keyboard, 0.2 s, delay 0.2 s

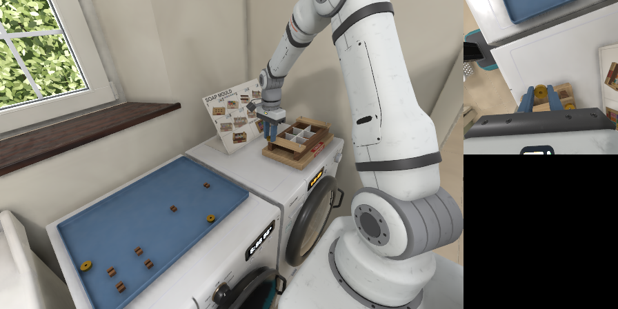R 123 408 742, 0 100 -1, -56 1 83, 26. Base. Camera 1424, -4 54 84, 100 7 0

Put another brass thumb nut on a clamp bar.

> d42 r5 w9 q11 x26
